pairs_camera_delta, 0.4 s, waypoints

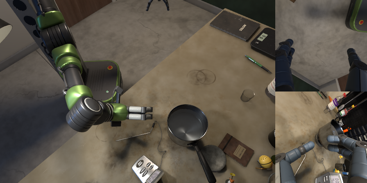R 39 72 651, 93 4 37, 37 -3 -93, 27, tips 0 -23 130, 12 20 130, -12 21 131. L 143 -595 1339, 8 54 84, -100 3 8, 126, tips 0 75 145, 12 -74 147, -12 -74 147. Camera 1602, -8 -54 -84

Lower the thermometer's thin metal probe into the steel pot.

R: position x=-10 y=+8 z=+10 rotation rx=-23.2 ry=-16.4 rz=-16.6 grip=-10 thumb thumb_x=+0 thumb_y=+7 thumb_z=-2 index index_x=+0 index_y=-5 index_z=-1 middle middle_x=+0 middle_y=-5 middle_z=-1 | L: position x=+0 y=+0 z=+0 rotation rx=+0.0 ry=+0.0 rz=+0.0
